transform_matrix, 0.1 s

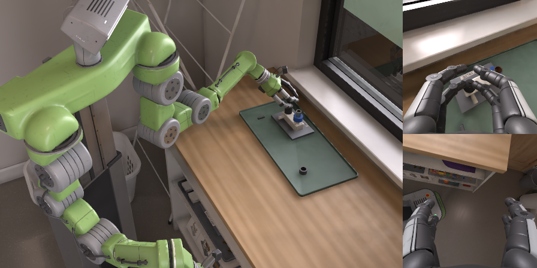R 490 -134 138, 26 34 -90, 93 -34 14, 126, tips 18 -74 147, 18 74 147, -18 74 147, -18 -74 147. L 269 749 108, 62 38 -69, 52 -85 0, 11, tips 18 14 147, 18 -13 146, -18 -14 147, -18 13 147. Base. Camera 918 -756 1391, -44 60 -67, 83 56 -4
right matrix: 0.261 0.930 0.258 0.490 0.875 -0.340 0.343 -0.134 0.407 0.137 -0.903 0.138; gripper: 0.126; thumb: 0.018 -0.074 0.147; index: 0.018 0.074 0.147; middle: -0.018 0.074 0.147; ring: -0.018 -0.074 0.147
left matrix: 0.587 0.521 0.620 0.269 0.359 -0.853 0.377 0.749 0.726 0.001 -0.688 0.108; gripper: 0.011; thumb: 0.018 0.014 0.147; index: 0.018 -0.013 0.146; middle: -0.018 -0.014 0.147; ring: -0.018 0.013 0.147
base: 0.000 0.000 0.000

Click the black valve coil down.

right matrix: 0.260 0.930 0.259 0.490 0.875 -0.341 0.344 -0.134 0.408 0.137 -0.902 0.138
left matrix: 0.586 0.521 0.621 0.270 0.356 -0.854 0.379 0.750 0.728 -0.001 -0.686 0.112; thumb: 0.018 0.013 0.147; index: 0.018 -0.013 0.147; middle: -0.018 -0.016 0.148; ring: -0.018 0.014 0.148
